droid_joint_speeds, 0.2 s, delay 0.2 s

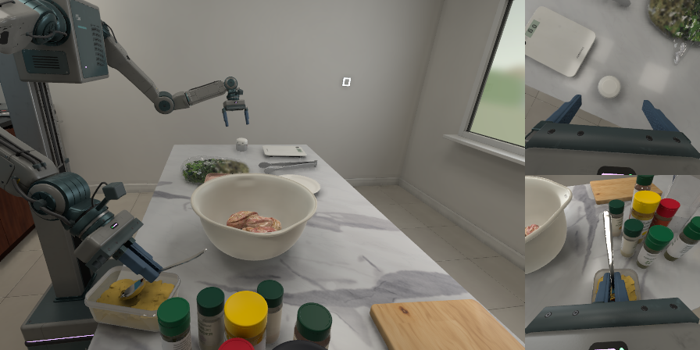R joints -30 74 75 75 -8 3, 460 -795 91, 71 -24 -66, -26 -96 7, 6. L joints 37 13 71 33 -101 110, 708 283 139, 15 -36 -92, -95 -32 -2, 110. Torso joints 939. Camera 574 -1234 462, 17 91 -38, 98 -17 5

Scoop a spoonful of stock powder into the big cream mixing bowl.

[0.37, -0.08, -0.07, -0.10, -0.91, -0.15, 1.00, 0.00, 0.00, -0.01, 0.00, 0.00, 0.00, 0.00, 0.000]
